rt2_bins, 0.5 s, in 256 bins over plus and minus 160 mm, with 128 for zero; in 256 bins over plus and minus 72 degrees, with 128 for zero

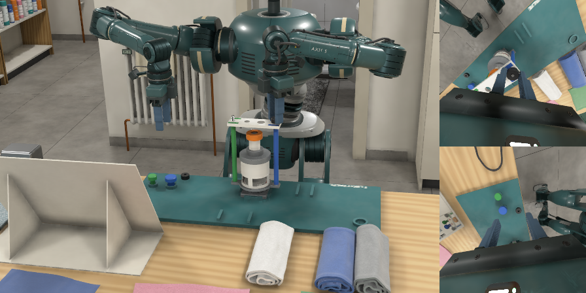R 381 -266 195, 0 0 -100, -100 2 0, 54. L 428 62 244, 0 0 -100, 79 61 0, 25. Base. Camera 2061 303 886, -89 -22 -40, -22 98 -4

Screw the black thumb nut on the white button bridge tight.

0 128 128 128 128 128 128 129 128 128 128 128 128 182 177 128 128 128
